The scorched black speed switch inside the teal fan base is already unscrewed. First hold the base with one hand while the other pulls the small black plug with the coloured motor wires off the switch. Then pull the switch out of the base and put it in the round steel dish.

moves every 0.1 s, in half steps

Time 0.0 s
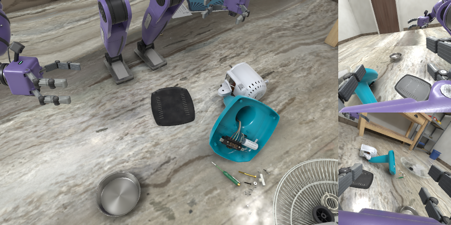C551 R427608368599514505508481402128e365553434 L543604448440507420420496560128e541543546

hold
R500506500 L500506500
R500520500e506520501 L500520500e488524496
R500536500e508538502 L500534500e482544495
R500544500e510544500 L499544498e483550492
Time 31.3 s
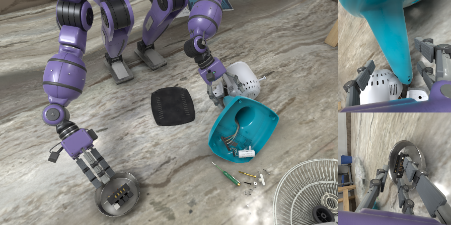C551 R441671319559554439463584539029e417589424 L556667402560572464420553473094e543583495

R499500503499500498500e443490502
Re446488498
Re447488493
Re449486489
Re452486487
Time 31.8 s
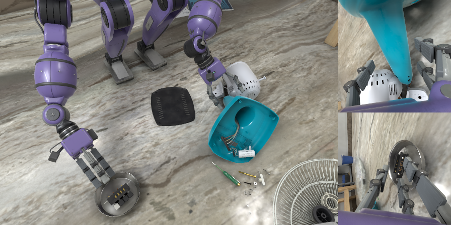C551 R441671319559553439463585538029e402586423 L556667402560572464420553473094e543583495

Re457484483
Re462484483
Re465484480
Re466484479
Re469486480
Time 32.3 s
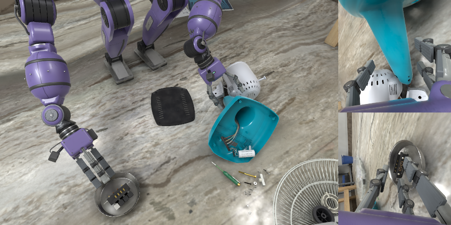C551 R441671319559553439463585538029e391581418 L556667402560572464420553473094e543583495

Re474486479
R500498500500500500532e475486481 L498498501
R492478506e460478498 L483478511
R484454516e441468516 L464452522
R479442522 L461448524
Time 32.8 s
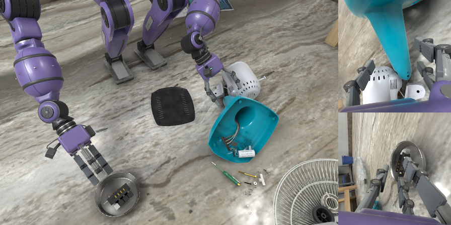C551 R439666321559553439463585539029e380576416 L552661405560572464420553473094e543582499

R481440522 L471460518
R484450518 L482478510
R487464513 L493492505
R493480505
R498492501
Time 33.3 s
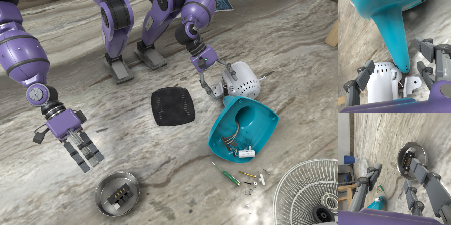C551 R435654325559554439463584539061e368567420 L548656407560572464420553473094e542581502

hold
hold
hold
hold
hold
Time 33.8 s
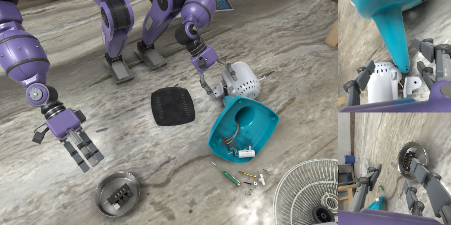C551 R435654325559553439463585538061e368567420 L548656407560572464420553473094e542581502

hold
hold
hold
hold
hold
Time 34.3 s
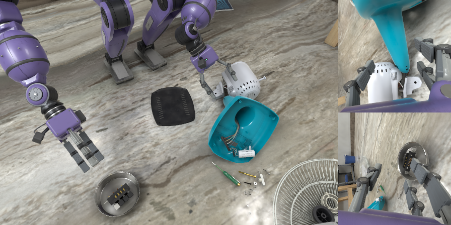C551 R435654325559553439463585538061e368567420 L548656407560572464420553473094e542581502

done
